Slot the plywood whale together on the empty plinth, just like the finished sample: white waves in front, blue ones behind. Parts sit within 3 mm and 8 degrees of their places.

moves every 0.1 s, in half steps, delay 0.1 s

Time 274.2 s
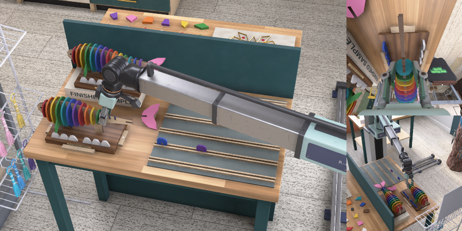C545 R431824573472596507475500403039e468770557

hold
hold
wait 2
R500486500
R500472500
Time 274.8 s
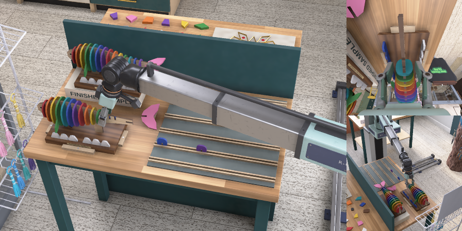C545 R431825573472596507475500403052e469770557

R502456499499510498500
R509452498499520498495
R522456495497532495500
R535466490498540493500
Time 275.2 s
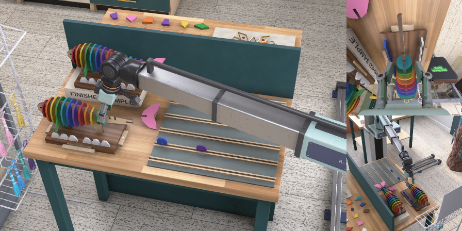C545 R431819573473596508470500404052e468765556

R547480487498544493500
R551488486496546493500
R555494485496548493500
R555496485496548493500
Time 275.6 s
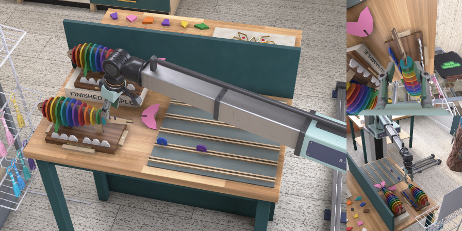C545 R437815571478597512452500412047e472760552

R555500485496548493500
R555502485494546492500
R555504485493546494500
R555504485493546494500
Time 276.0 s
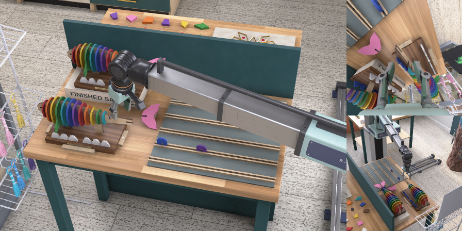C545 R447814569486598514428500431047e477760549

R555504485493546494500
R555506485493546494500
R553508485493548496500
R553510485493548496500
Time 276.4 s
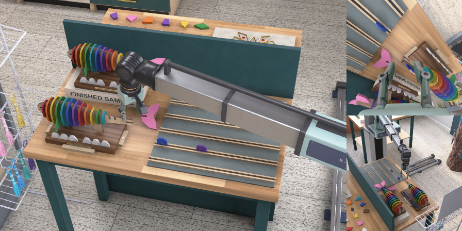C545 R456815566493599513412500452047e482760547

R551510484490548498500
R551512484490546498500
R551516484490546498500
R551520484492546498500
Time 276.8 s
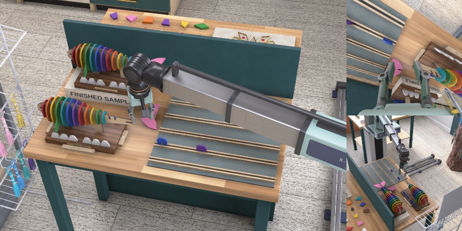C545 R465817564498600509402500478047e488761546

R549524486492546498500
R547528487492546500500
R542534488492542500500
R538540489494538500500
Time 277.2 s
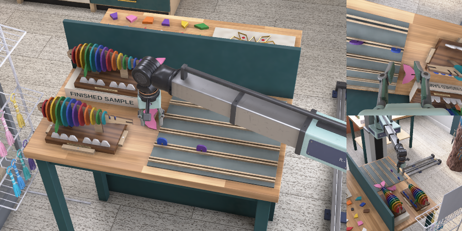C545 R472820561500600506400500501047e494764545

R529544491494530500500
R522548493496522501500
R514546495
R507544498
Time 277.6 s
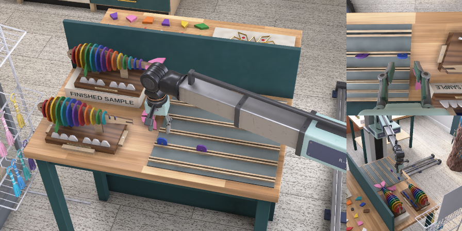C545 R478827559500600501403500523047e499770546

R502530499
R500520500
hold
hold
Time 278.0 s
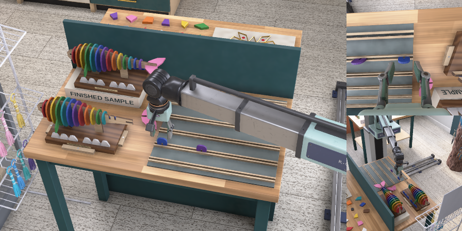C545 R479833559500600501403500525047e500775546

hold
hold
R502512500
R502524500498500501500
R502536500
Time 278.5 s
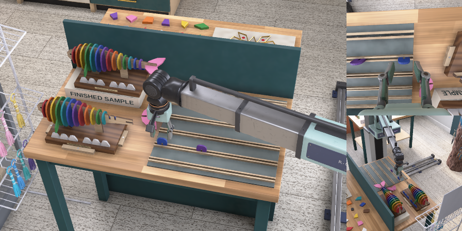C545 R479834559500600501403500525047e500776546

R500538500
R500534500
R500530500
R500520500
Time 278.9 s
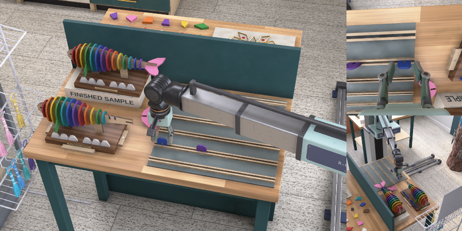C545 R479839559500600500403500525047e501781546

hold
hold
R500500500500500500460
R500500500500500500460
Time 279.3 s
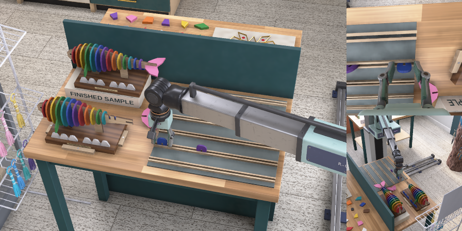C545 R479842559500600500403500525047e501783546

R500500500500500500460
R500500500500500500460
hold
hold
hold
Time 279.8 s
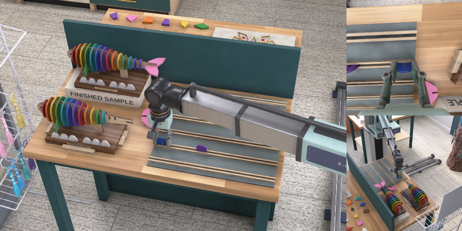C545 R479842559500600500403500525034e501783546

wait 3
R500484500
R500468500500498500500
R498452500500490500500
R498448501500480500500
R491446502500468500500
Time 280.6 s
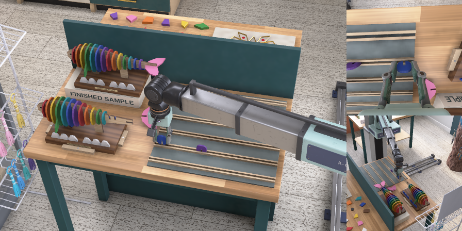C545 R479838559500600500403500524034e501780546

R487444503500460500500
R483446504500454500500
R478450507500454500500
R471452509500452500500
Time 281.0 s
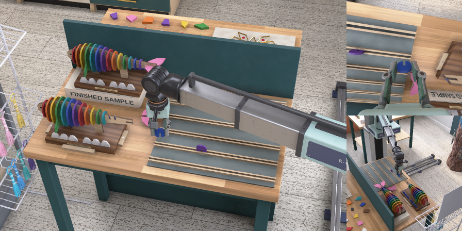C545 R478829560500600500400500504034e499772547

R466456510500454500500
R462458511500454500500
R460462511500454500500
R458466512500454500500
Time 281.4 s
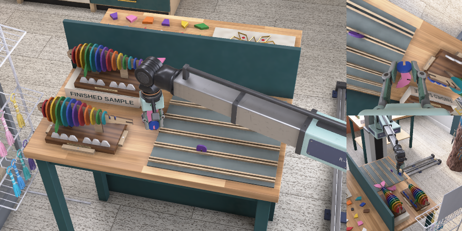C545 R472821561500600500403500477034e494765548

R453468513500452500500
R453470513500454500500
R451472514500454500500
R451474514500454500500
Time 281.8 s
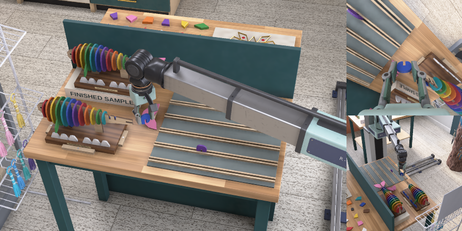C545 R466816563500600500411500455034e487760551

R451478514500454500500
R449480514500452500500
R449480514500454500500
R447482515500454500500
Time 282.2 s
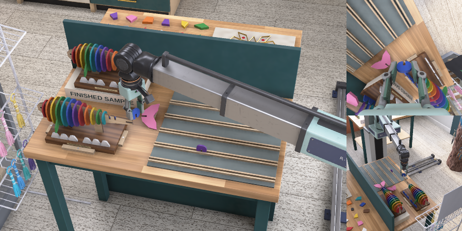C545 R457812565500600500428500431034e479757553

R447482515500454500500
R447484515500452500500
R447484515500454500500
R447488515500456500500
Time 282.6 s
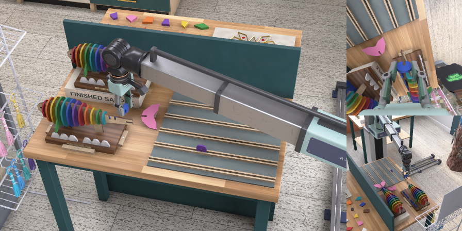C545 R448809568500600500449500414034e470754556

R447492515500462500500
R449502514500470500500
R453512513500480500500
R465524510500488500500
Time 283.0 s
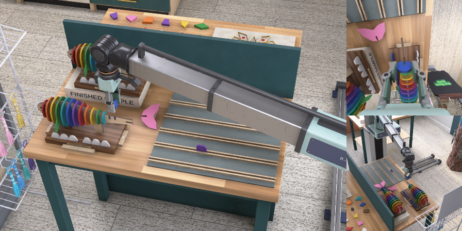C545 R440807571501600500470500405034e461752559

R480530507
R491528502
R498520501
R500510500
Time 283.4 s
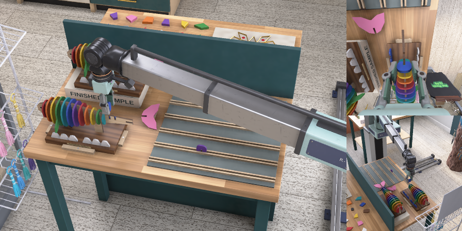C545 R435812572501600500475500403034e457756560

hold
hold
hold
R502506500
R502512500
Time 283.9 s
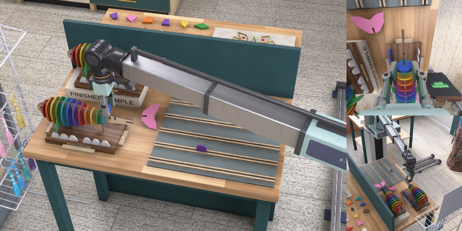C545 R435813572501600500475500403034e457757560

R502522500
R500526500500500502500
R500530500
R498530500
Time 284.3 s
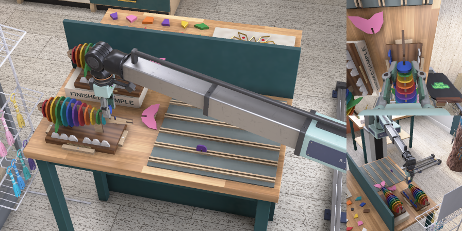C545 R435816572500600500475500403034e457760560

R498530500
R498528500
R504520499
R507514498
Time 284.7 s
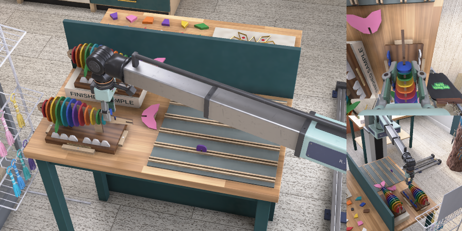C545 R435819572500600499475499403034e457763560

R502512500
R493514502
R491514502500500498500
R491512502
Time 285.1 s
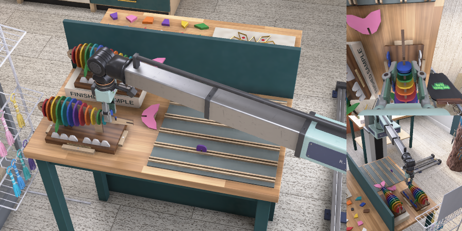C545 R436820572499600499475499403034e458764560

hold
hold
R498514501
R498522500
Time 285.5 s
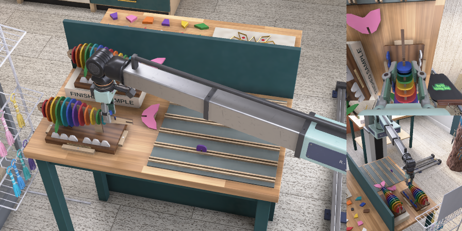C545 R435821572500600500475500403034e457765560

R498524500
R498522500
hold
hold
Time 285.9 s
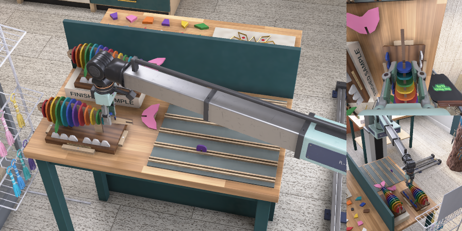C545 R435824572500600500475500403034e457767560

hold
hold
R500500500
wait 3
R500500500500500500513
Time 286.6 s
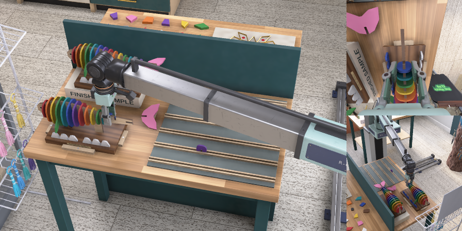C545 R435824572500600500475500403034e457768560

hold
hold
hold
hold
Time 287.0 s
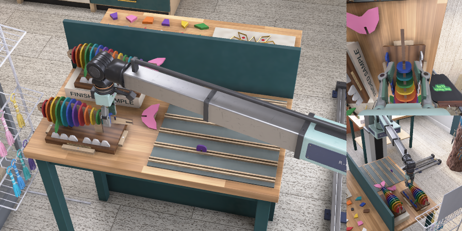C545 R435824572500600500475500403047e457768560

hold
R500488500
R500472500500502500500
R509452498500510500500
R522442495500520500500
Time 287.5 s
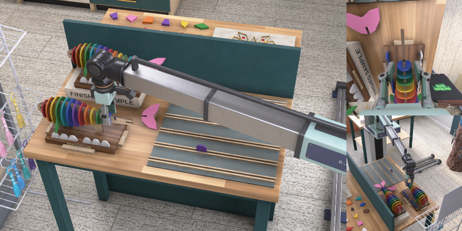C545 R435823572500600500475500403048e457766560

R544450489500532500500
R562466485500540500500
R573484479500546500500
R578494478500546500500
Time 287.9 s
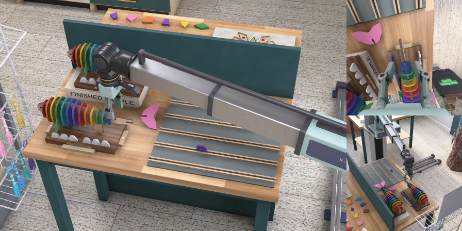C545 R442814570500600500458500409047e462759558

R578504477500546500500
R578508478500546500500
R578514478500546500500
R577514480500546500500
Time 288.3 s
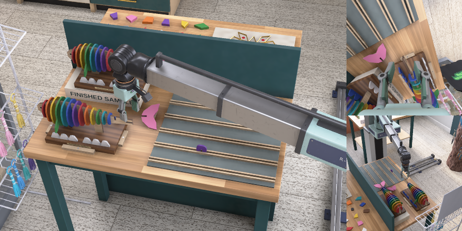C545 R455814566500600500435500424047e475759554

R580516479500546500500
R580516479500548500500
R580516479500548500500
R578516478498546500500
